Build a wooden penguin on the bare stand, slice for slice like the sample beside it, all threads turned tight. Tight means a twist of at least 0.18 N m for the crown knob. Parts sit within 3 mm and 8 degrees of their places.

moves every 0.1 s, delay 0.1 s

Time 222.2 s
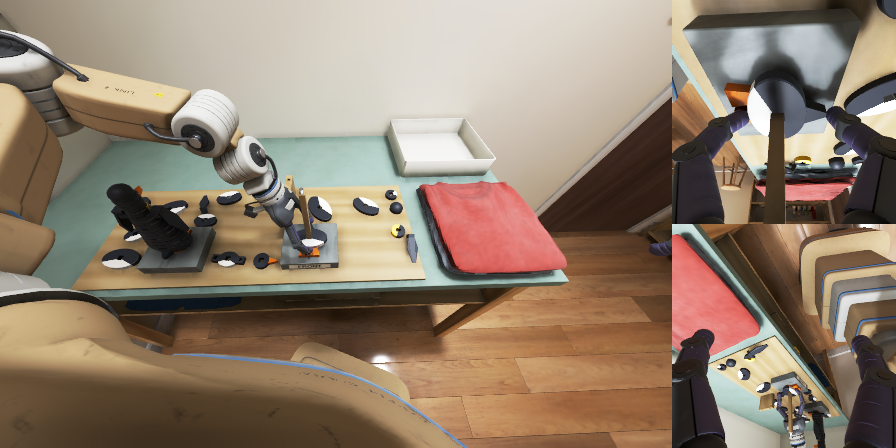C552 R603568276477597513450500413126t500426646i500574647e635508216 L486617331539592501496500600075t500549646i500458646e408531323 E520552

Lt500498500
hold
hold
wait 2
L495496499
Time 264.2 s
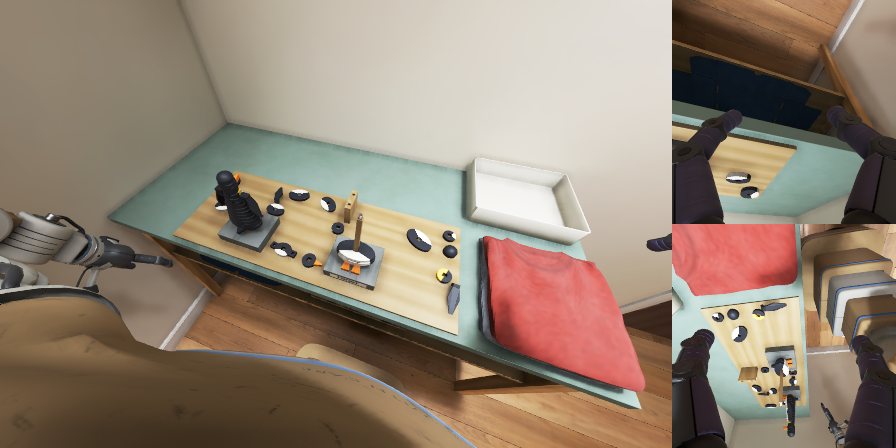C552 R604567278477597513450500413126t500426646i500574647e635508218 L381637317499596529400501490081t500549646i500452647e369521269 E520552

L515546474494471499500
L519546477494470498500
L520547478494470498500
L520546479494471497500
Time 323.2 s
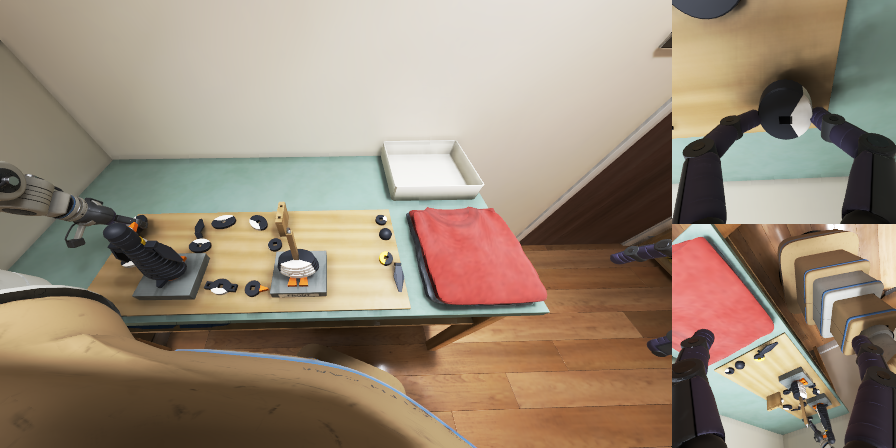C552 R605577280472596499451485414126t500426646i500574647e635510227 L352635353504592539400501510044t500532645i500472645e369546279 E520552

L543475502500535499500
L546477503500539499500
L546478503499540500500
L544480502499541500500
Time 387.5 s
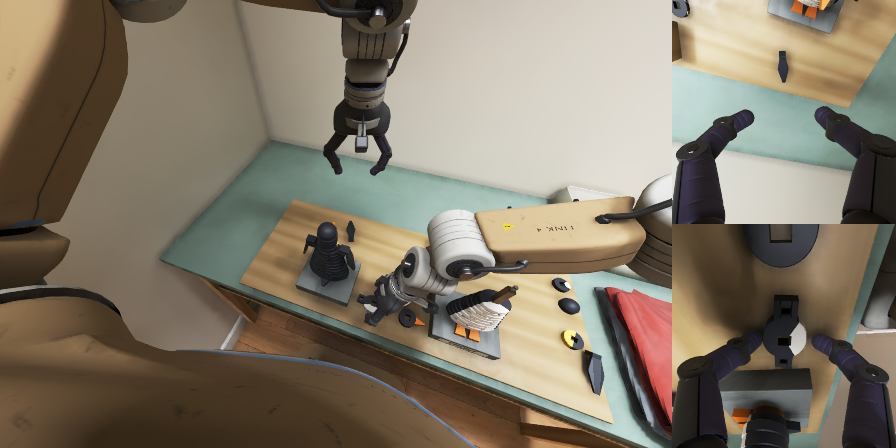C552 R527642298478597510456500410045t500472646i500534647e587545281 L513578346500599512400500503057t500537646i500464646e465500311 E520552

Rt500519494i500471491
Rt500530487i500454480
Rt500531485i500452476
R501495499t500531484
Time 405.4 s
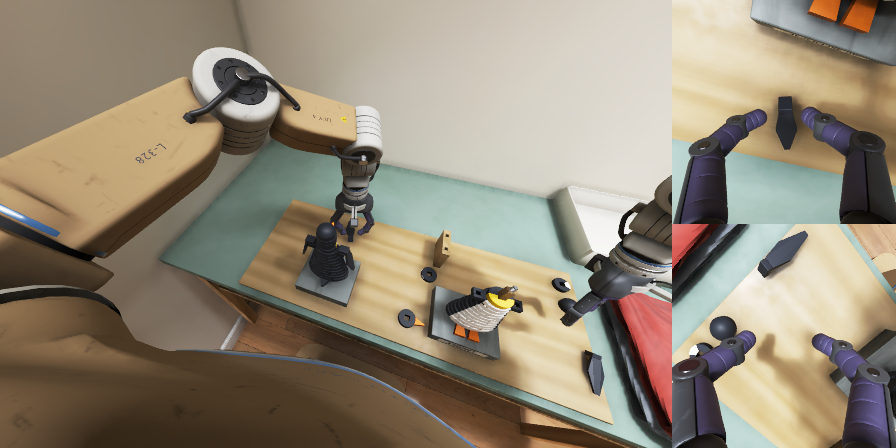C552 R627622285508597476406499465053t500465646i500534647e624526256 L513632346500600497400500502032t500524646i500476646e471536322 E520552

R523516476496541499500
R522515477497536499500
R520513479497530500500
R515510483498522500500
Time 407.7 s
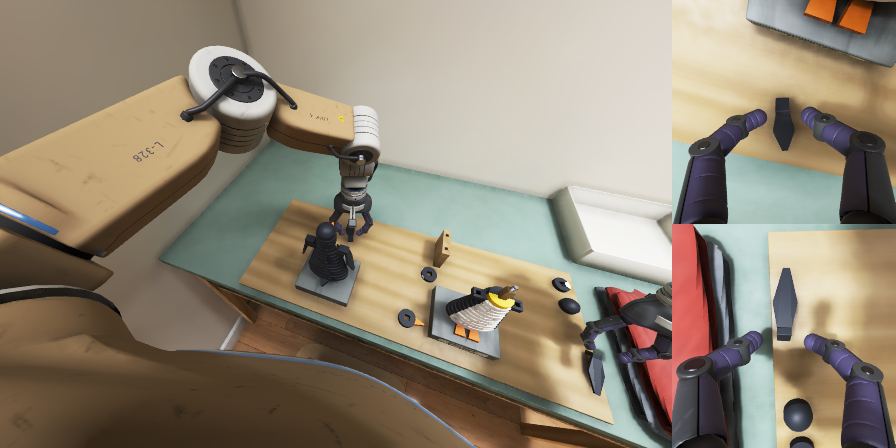C552 R641635272487595470408500540040t500471646i500528646e630540250 L512632345500600497400500502032t500524646i500476646e470536322 E520552

R498509499t500502500i500498500
R497509500t500508498i500488497
R498508499t500496502i500506502
R498506499
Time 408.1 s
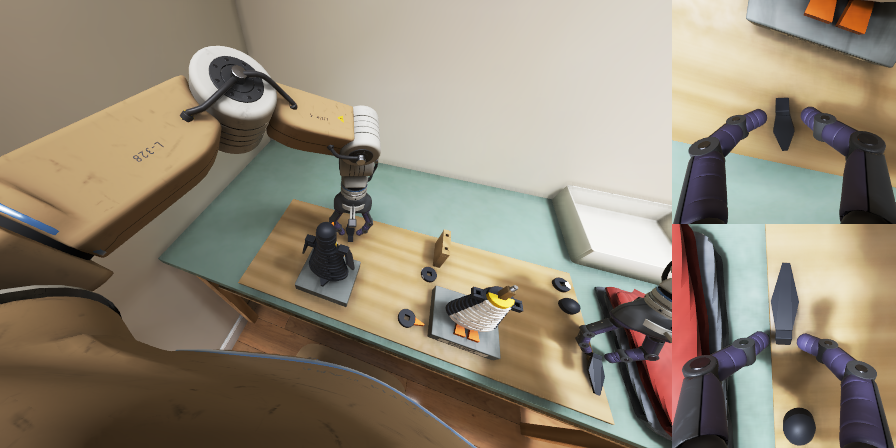C552 R641639272487595470408500540022t500479645i500518645e630543251 L512632345500600497400500502032t500524646i500476646e470536323 E520552

hold
R498499499
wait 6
Rt500510500i500491500
Rt500513500i500489500
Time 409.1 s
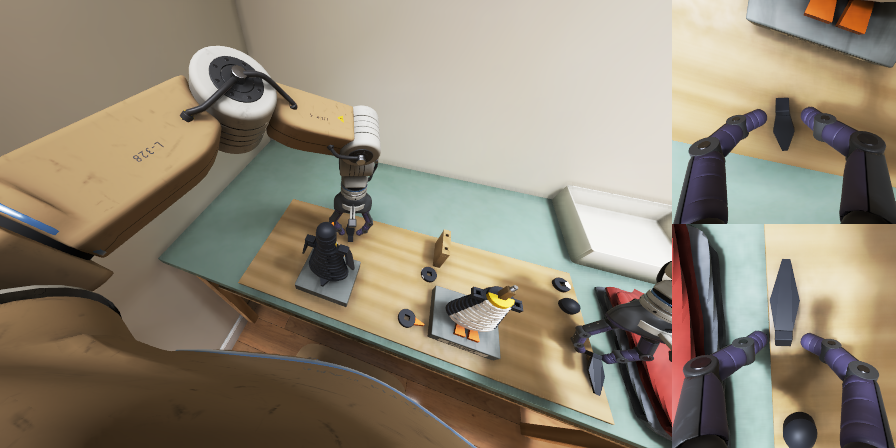C552 R641641272487595470408500540031t500476646i500524646e629544252 L512632345500600497400500502032t500524646i500476646e470536323 E520552

Ri500488500
Ri500495500
R498498498t500504498i500494498
Rt500517491i500477488
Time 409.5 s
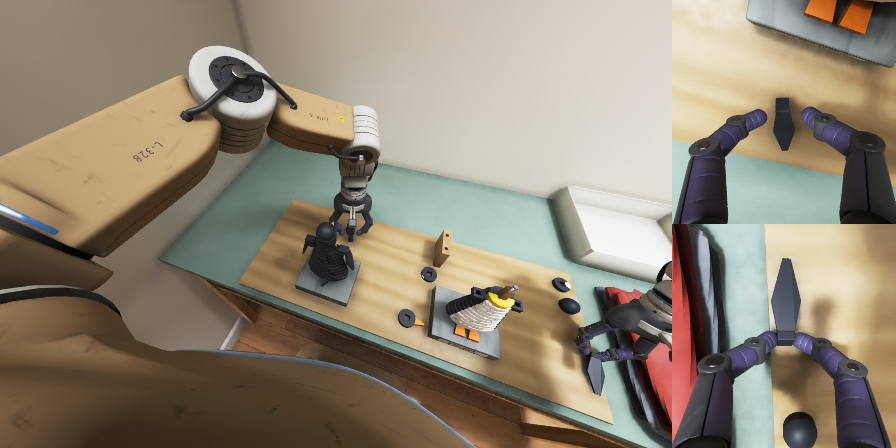C552 R641641272487595470408500540013t500486647i500516647e629544252 L512632345500600497400500502032t500524646i500476646e470536323 E520552

R498494498t500526485i500464478
R496485499501499499500t500527484i500462476
R490476500503495499500t500529482i500459472
R480468502508486497500t500530481i500457470 L498498499
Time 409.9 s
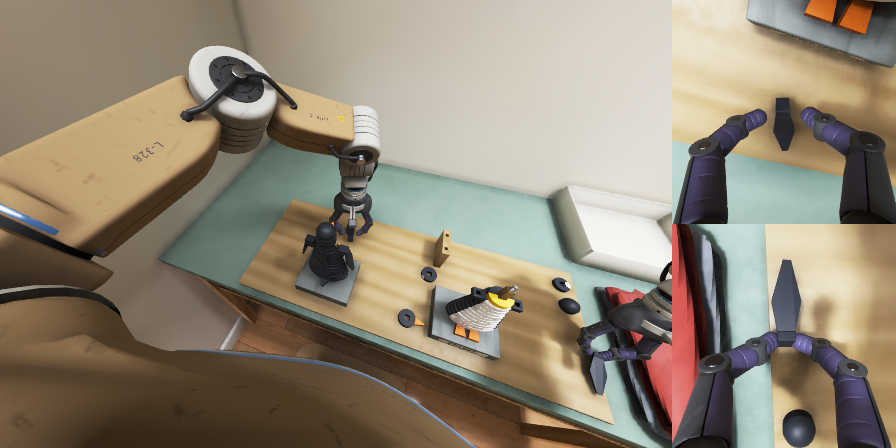C552 R641638272488595471408500539009t500488645i500514646e630542250 L512632345500600497400500502032t500524646i500476646e470536322 E520552

R472464503514477496500
R467464503519471497500e514474460
R464466504521467499500
R463468504522464502500
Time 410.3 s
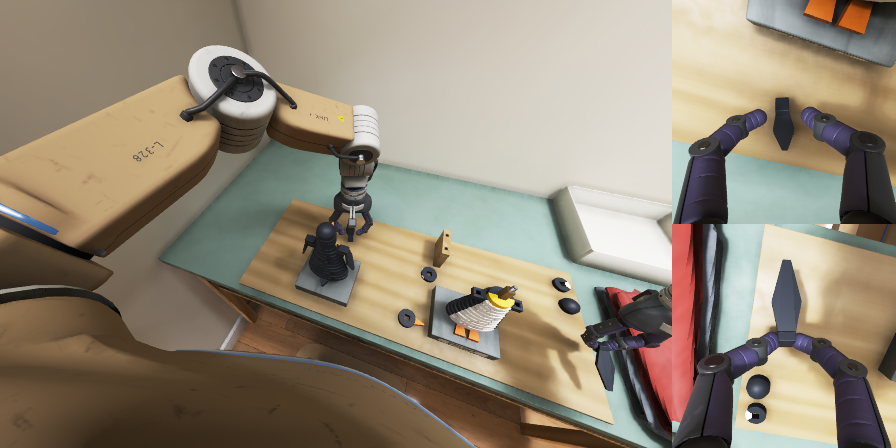C552 R631625274499599488401501510009t500489645i500514646e637531235 L512632345500600497400500502032t500524646i500476646e470536323 E520552

R465470504522464505500
R467471504522464509500
R468472505521464512500
R467472506519464514500
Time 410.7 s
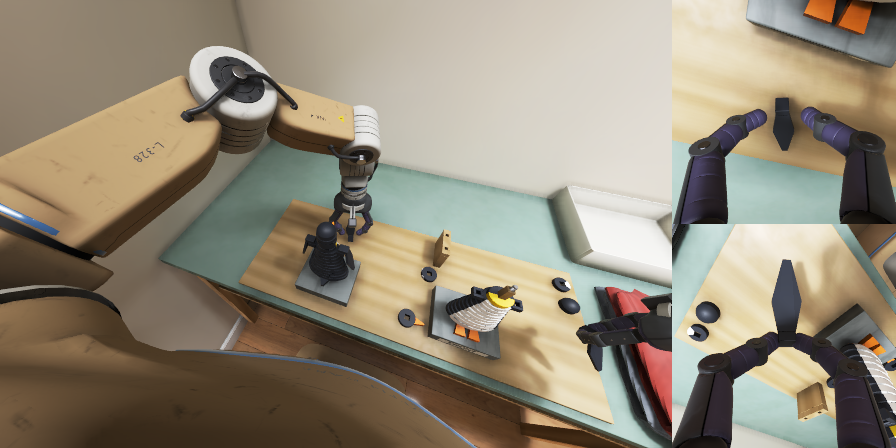C552 R617612277492598519409500459009t500489645i500514646e641530215 L512632346500600497400500502032t500524646i500476646e470536323 E520552

R465472507518464516500
R464474508515465517500
R463478509512468517500
R463486510508474516500e501493520
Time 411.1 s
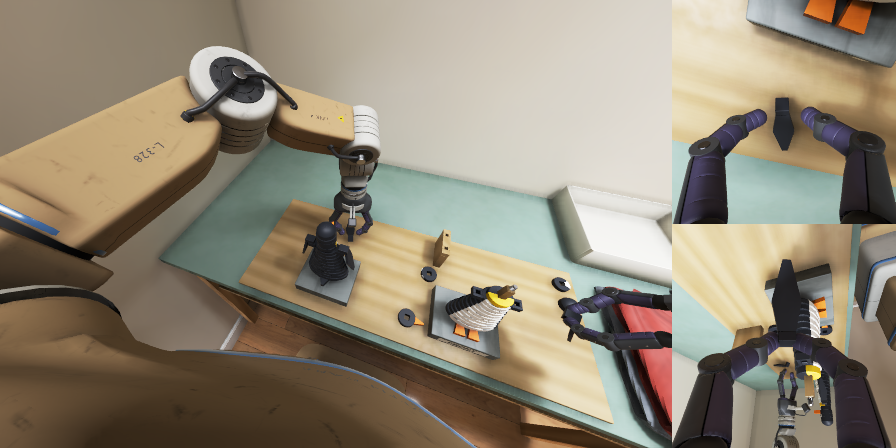C552 R602601280458586531441500419009t500489645i500514646e642534206 L512632346500600497400500502032t500524646i500476646e470536323 E520552

R468495509505482512500e500495523
R476501507503490507500
R484505504
hold
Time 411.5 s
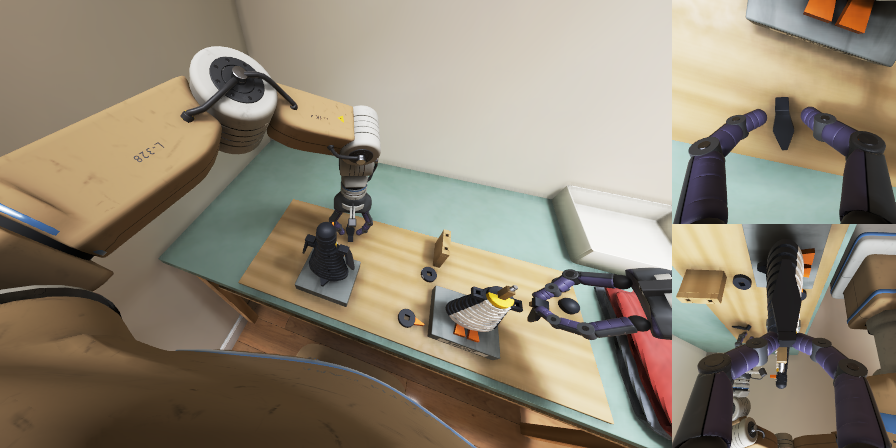C552 R588598284437575523466500406009t500489645i500514646e642533213 L512633346500600497400500502032t500524646i500476646e470536323 E520552

hold
R498499499t500529482i500457469
R498499499
R498499500499499500500
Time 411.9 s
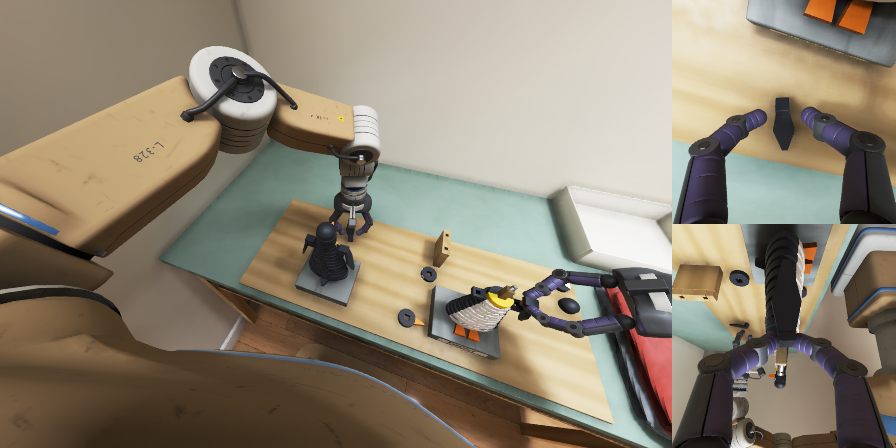C552 R587599284437574523467500406009t500489645i500514646e642533214 L512632346500600497400500502032t500524646i500476646e470536323 E520552

R499500501498497500500
R499500502496495501500
R499500503496494501500
R499499502497496500500
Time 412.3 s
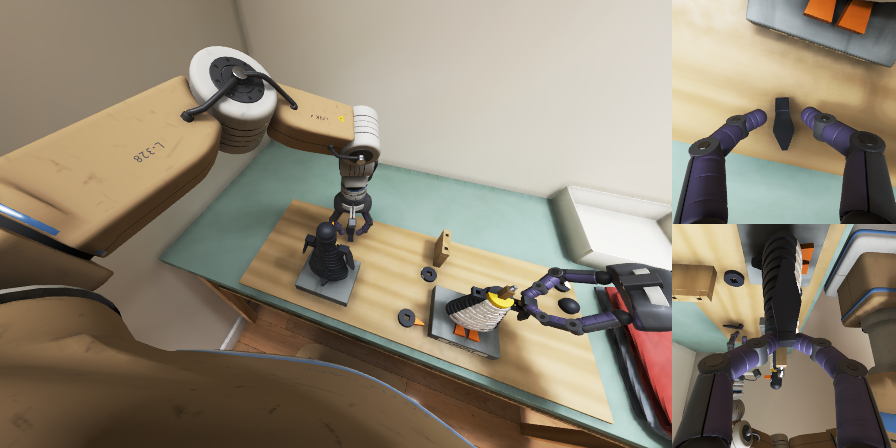C552 R587599285435574516471496404009t500489645i500514646e641532218 L512632346500600497400500502032t500524646i500476646e470536323 E520552

R498499500498498500500
hold
hold
R499498500
hold
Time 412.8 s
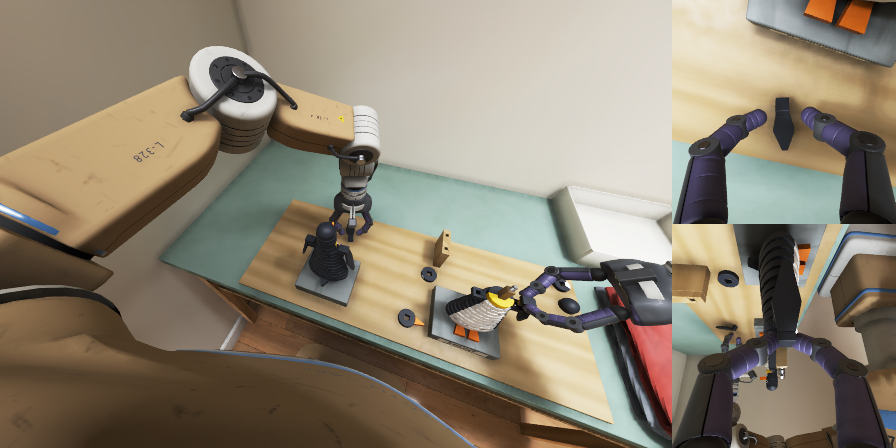C552 R586599285434574512475493404009t500489645i500514646e641531221 L512632346500600497400500502032t500524646i500476646e470536323 E520552

R499499500
R499500499
R500502499501500499500 L499501499
R499502499 L500507500
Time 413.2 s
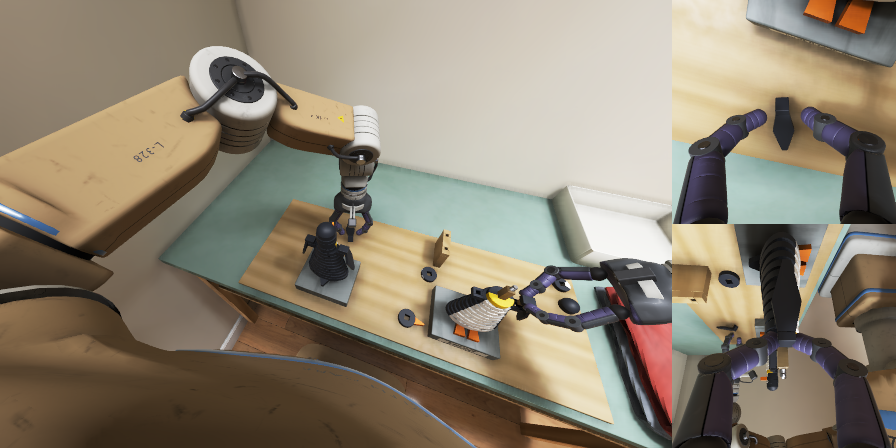C552 R587600286434574512474494404009t500489645i500514646e641531222 L512632346500600497400500502032t500524646i500476646e470536323 E520552

R499502500 L500513500
R499503500 L500515500
R498504499 L499513500
R498504499 L498510499
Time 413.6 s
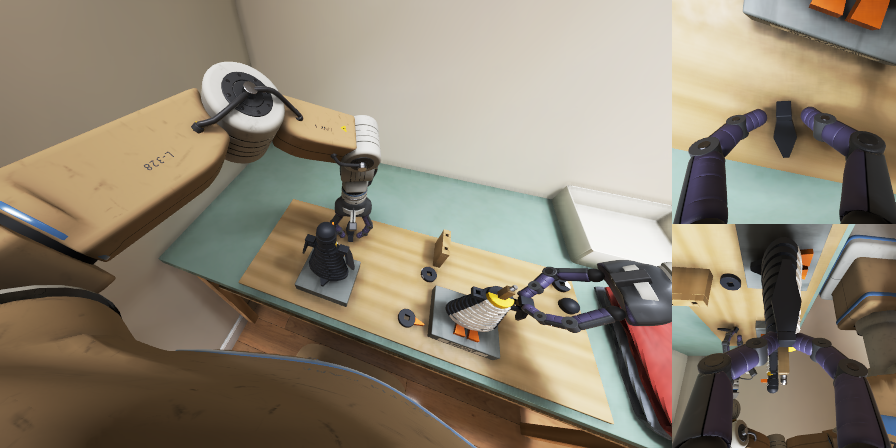C552 R587601286435575513474495403009t500489645i500514646e641532222 L513637346500600496400500502032t500524646i500476646e472540322 E520552

R499503499 L499506499
R499501499 L499502499
hold
hold
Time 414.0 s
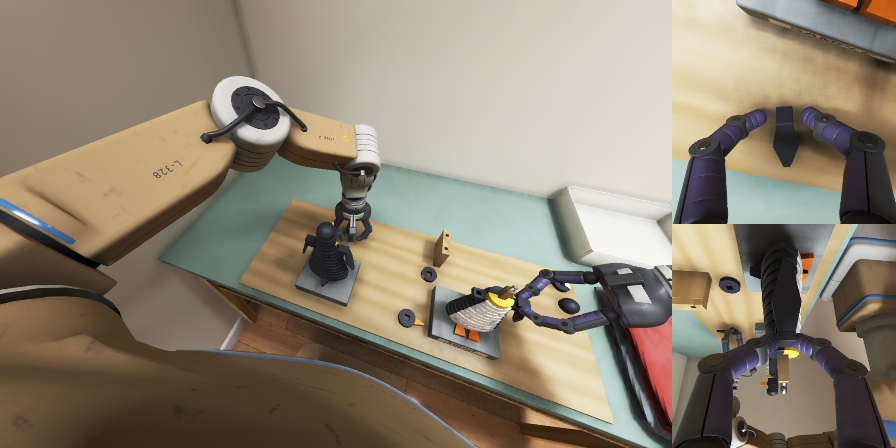C552 R587603286435575513474495403009t500489645i500514646e641532222 L513641346500600496400500502032t500524646i500476646e473543321 E520552

Rt500520490i500469482 Lt500492500i500508500
Rt500505498i500492497 Lt500488500i500511500
Rt500498500i500501500 Lt500488500i500511500
Rt500497500i500503500 Lt500495498i500507498
Rt500493500i500506500 Lt500485492i500523489
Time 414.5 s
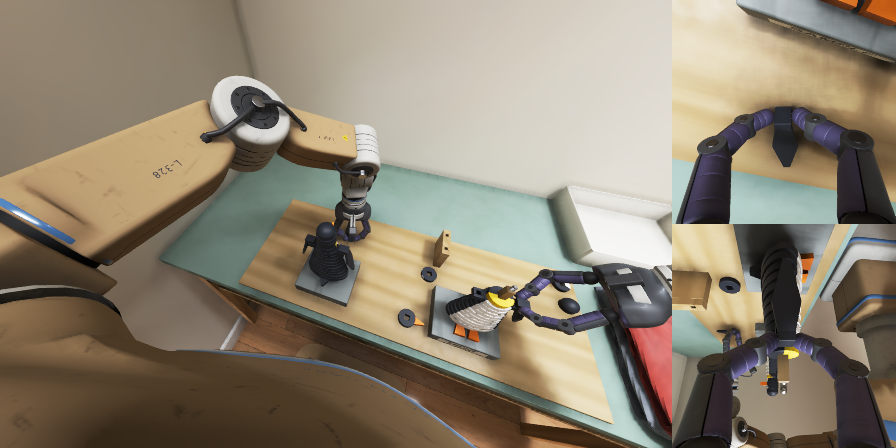C552 R587603286435575513474495403012t500487645i500516646e641532222 L513641346500600497400500502014t500514646i500484647e472543321 E520552

Rt500478500i500520500 Lt500474485i500538477
Ri500518500 Lt500469481i500542470
Rt500486500i500513500 Li500541471
Ri500504500 Li500542471
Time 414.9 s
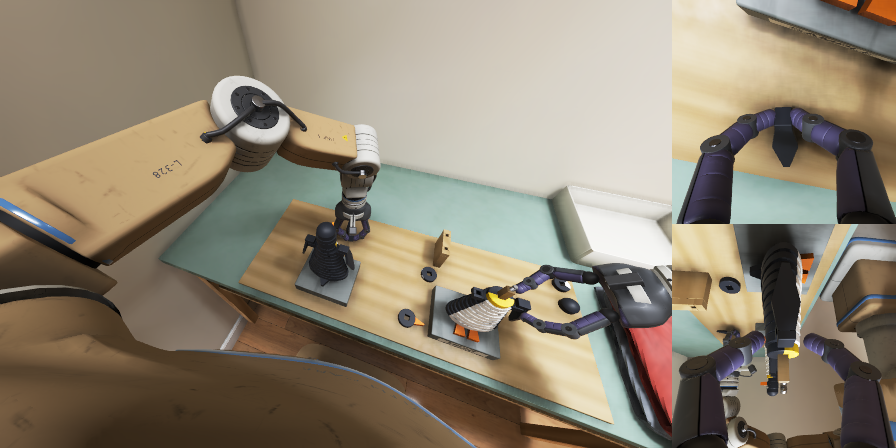C552 R587603286435575513474494403044t500469646i500530647e641532222 L513641346500600497400500502009t500512645i500487645e472543321 E520552

Lt500471482
R501497499 L498496498
R508494498 L500488497
R518492498500498499500 L503480494498498500500
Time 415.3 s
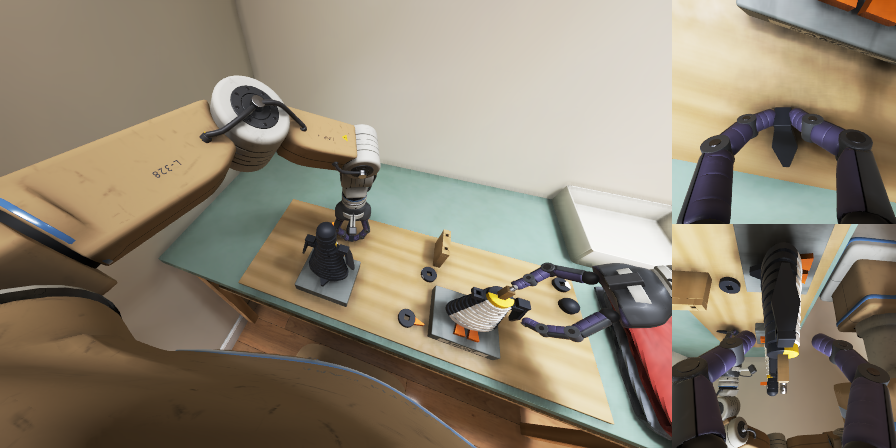C552 R587603286435575513474494403053t500465646i500534647e641532222 L513641346500600497400500502009t500512644i500486645e472543322 E520552

R530496502499493494500 L510473485493492500500
R539503507498487489500 L518469477488486499500
R542511514498481483500 L524469471484482498500
R540517518500477478500e475486560 L527470468482479497500
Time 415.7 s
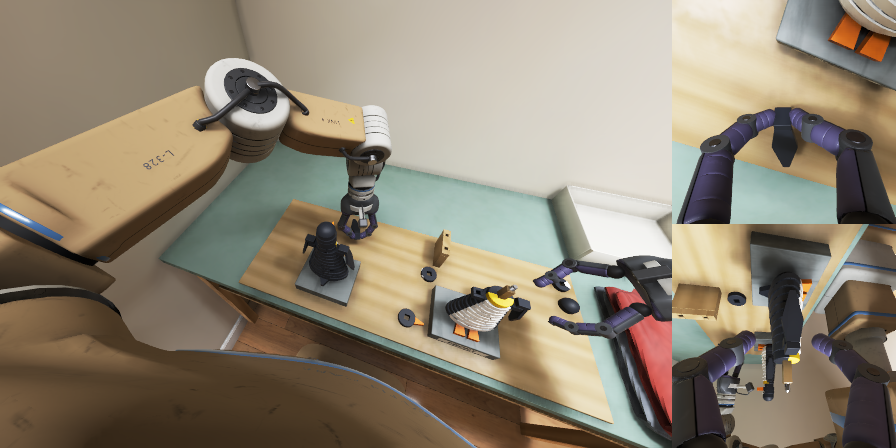C552 R597602286438578508481495402053t500465646i500534647e639528228 L517632342501600490400500494009t500512644i500486645e474538321 E520552

R537520520502474475500e472492557 L527471465480476495500
R535522519504472474500e473496547 L526473464479475493500
R533523519506472473500e479502534 L525475464479474490500
R533523518509472474500e489510520 L524476464480474488500
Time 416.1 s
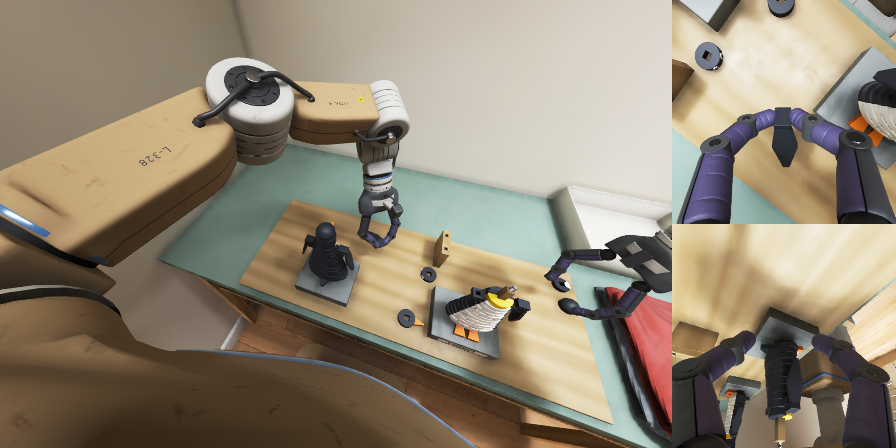C552 R617612294468594491519497402053t500465646i500534647e629524248 L531618326517592464409500458009t500512644i500486645e475538319 E520552

R533523517511472476500e499515507 L524475465481474487500
R534524516513473477500e506517497 L525474465482475485500
R535524516515475480500e510520491 L527474465485475483500
R533522516515478483500e512521487 L528475466487475482500
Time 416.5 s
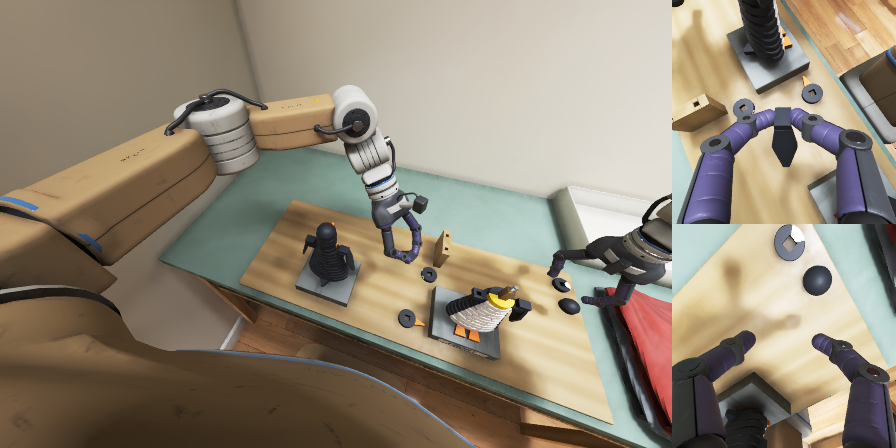C552 R633623302504600501555498417053t500465646i500534647e628529252 L544608311548574454431500428009t500512644i500486645e458551326 E520552

R530520514513482487500e511523487 L530478465489477483500
R524516511511487490500 L530483466491480484500
R517511508508491494500 L528491472493485487500
R510506505505494496500 L523499479496490491500
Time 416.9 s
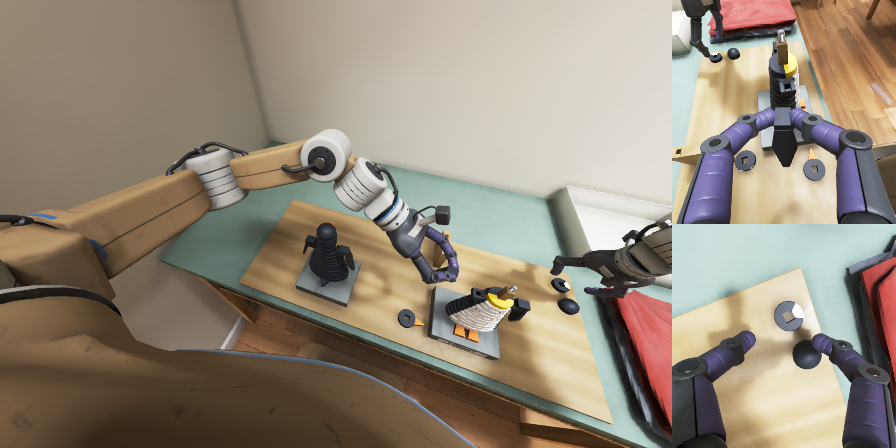C552 R647632309519596521575500434053t500465646i500534647e633537246 L558599298577553465458500409009t500512644i500486645e450569323 E520552

R504502503 L517504486498495495500
L511505492
L504503497500499499500
hold
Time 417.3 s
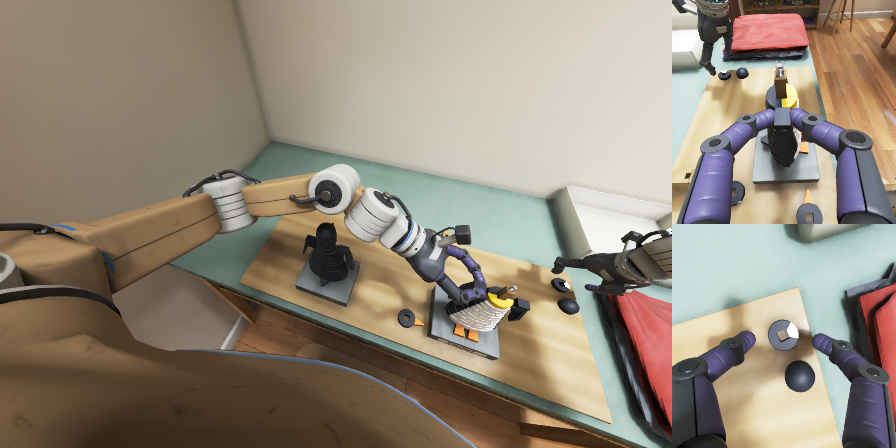C552 R650634311521594526578500438053t500465646i500534647e633539245 L566600292584546470466499406009t500512644i500486645e453577319 E520552

hold
hold
L499499498500498499500
L499500497501496499500
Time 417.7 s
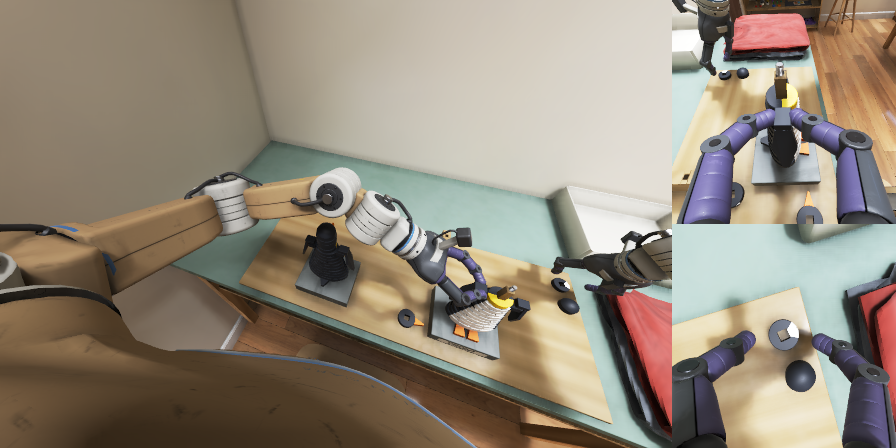C552 R649634311521594526578500438053t500465646i500534647e633539245 L566601292584546470467500406009t500512644i500486645e454578319 E520552

L499501497501495500500
R499499499 L498501498501496500500
R499506499500503499500 L498502498
R499513500500505499500 L499503499
